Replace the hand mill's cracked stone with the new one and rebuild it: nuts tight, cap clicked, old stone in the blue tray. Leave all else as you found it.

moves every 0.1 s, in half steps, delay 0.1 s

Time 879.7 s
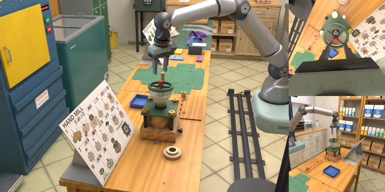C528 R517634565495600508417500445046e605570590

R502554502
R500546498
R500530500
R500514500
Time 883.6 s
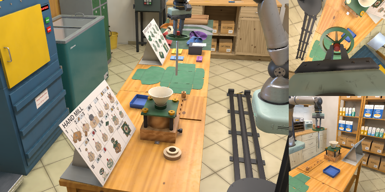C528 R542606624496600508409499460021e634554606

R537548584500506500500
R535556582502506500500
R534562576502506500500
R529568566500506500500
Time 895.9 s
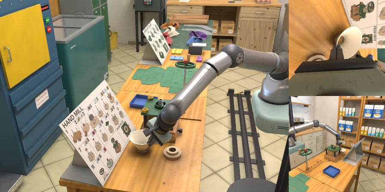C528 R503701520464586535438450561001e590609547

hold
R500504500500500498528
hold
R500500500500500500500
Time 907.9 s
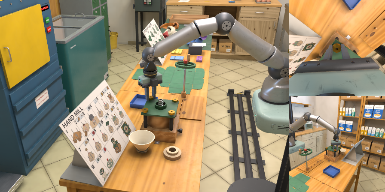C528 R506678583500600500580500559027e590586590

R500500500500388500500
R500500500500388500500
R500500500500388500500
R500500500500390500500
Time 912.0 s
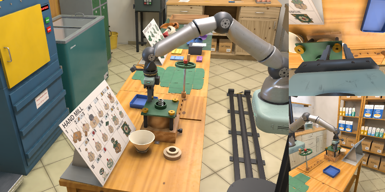C528 R506677583500600500529500596042e589586595

R500500500500616500500
R500500500500616500500
R500500500500616500500e500500478
R500500500500604500500
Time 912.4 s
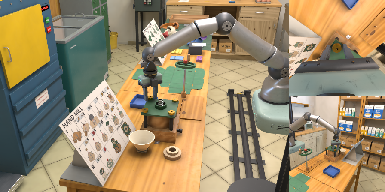C528 R506677583500600500593500537042e590585588

R500500502500580500500
R500500500500550500460
R500500500500522500460
R500500500500504500470
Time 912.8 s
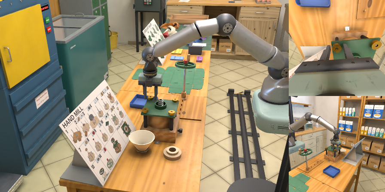C528 R506677583500600500597500477030e590586585

hold
R500500500500474500500
R500500500500428500500
R500500500500398500500
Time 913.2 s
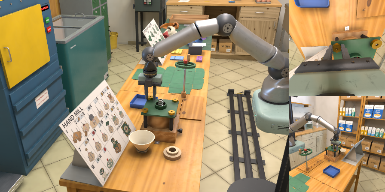C528 R506677583500600500598500482027e590586585

R500500500500390500500
R500500500500388500500
R500500500500388500500
R500500500500388500500
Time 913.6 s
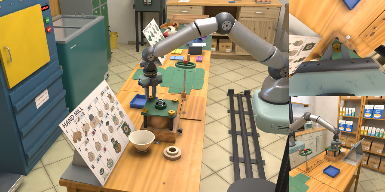C528 R506677583500600500580500559027e590585591

R500500500500388500500
R500500500500390500500
R500500500500390500500
R500500500500388500500
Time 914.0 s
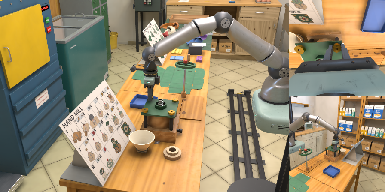C528 R506677583500600500508500600027e589586597

R500500500500388498500
R500500500500388498500e494514534
R500500500500388500500
R500500498500388500500
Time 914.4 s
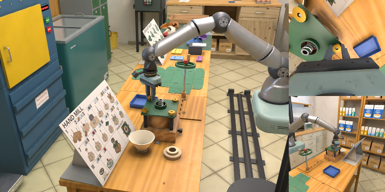C528 R506677583500600500430500571027e589588604

R500500498500388500500
R500500498500388500500
R500500498500388500500
R500500500500388500500
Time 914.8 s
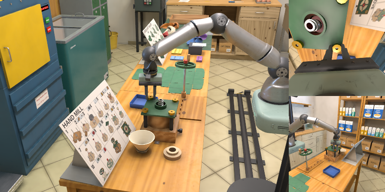C528 R506677583500600500400500494027e588590610

R500500498500390498500
R500500498500390498500
R500500498500388500500e495522528
R500500500500412500500
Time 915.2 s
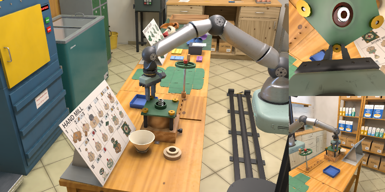C528 R506677583500600500439500421027e587594615

R500500500500458500500
hold
hold
R500500500500500500515
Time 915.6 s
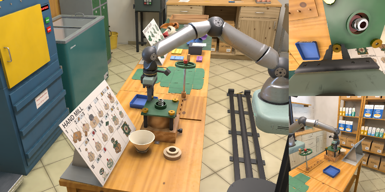C528 R506677583500600500475500403027e586596618

hold
hold
hold
R500502500500510500500
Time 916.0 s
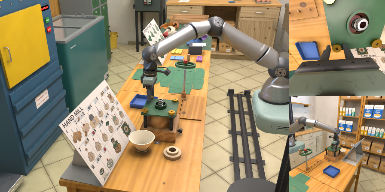C528 R506677583500600500475500403042e586596618

R500502500500550500500
R500500498500594500500
R500498498500614500500
R500498500500616500500
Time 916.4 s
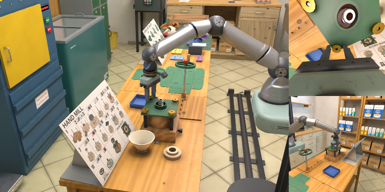C528 R506677583500600500432500426042e587594615

R500500500500616500500
R500500500500618500500
R500500500500618500500
R500500500500616500500
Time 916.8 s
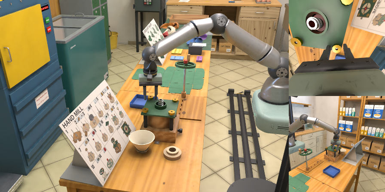C528 R506677583500600500400500507042e588590609

R500500500500616500500e502492478
R500500500500618500500
R500500500500618500500
R500500500500618500500
